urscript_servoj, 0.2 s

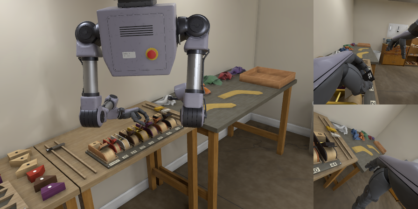R joints -29 -4 127 158 57 -161, 330 -196 1021, 7 -13 -99, 94 -32 11, 96, tips 15 -12 123, 26 105 124, 5 106 125, -16 106 122, -40 102 103. L joints -23 2 108 67 -60 -35, 304 69 990, -9 -72 -69, -89 37 -26, 25, tips 15 -27 124, 22 -66 126, 5 -67 125, -12 -43 55, -28 -40 51. Torso joints 787. Base. Camera -1124 -195 1698, 91 12 -39, 10 -99 -6
servoj([-0.5129, -0.0699, 2.2114, 2.7538, 1.0009, -2.8039]) # right
rq_move(0) # right
set_thumb([0.015, -0.012, 0.123]) # right
set_index([0.026, 0.105, 0.124]) # right
set_middle([0.005, 0.106, 0.125]) # right
set_ring([-0.016, 0.106, 0.122]) # right
set_little([-0.040, 0.102, 0.103]) # right
servoj([-0.3966, 0.0281, 1.8840, 1.1779, -1.0452, -0.6051]) # left
rq_move(189) # left
set_thumb([0.015, -0.027, 0.124]) # left
set_index([0.022, -0.066, 0.126]) # left
set_middle([0.005, -0.067, 0.125]) # left
set_ring([-0.012, -0.043, 0.055]) # left
set_little([-0.028, -0.040, 0.051]) # left
set_torso([0.787])
set_base([0.000, 0.000, 0.0000])

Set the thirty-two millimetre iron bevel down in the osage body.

servoj([-0.3981, 0.0290, 1.8876, 1.1754, -1.0455, -0.6046]) # left
rq_move(228) # left
set_thumb([0.024, -0.077, 0.095]) # left
set_index([0.020, -0.038, 0.113]) # left
set_middle([0.005, -0.043, 0.113]) # left
set_ring([-0.012, -0.042, 0.056]) # left
set_little([-0.027, -0.040, 0.051]) # left
